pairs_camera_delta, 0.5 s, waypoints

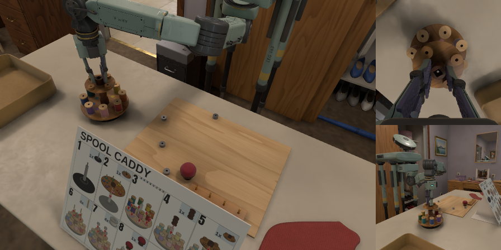R -306 -167 888, -5 68 74, -90 29 -33, 26. Base. Camera 709, 5 -68 -73

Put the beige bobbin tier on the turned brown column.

position x=+0 y=+8 z=+9 grip=-10
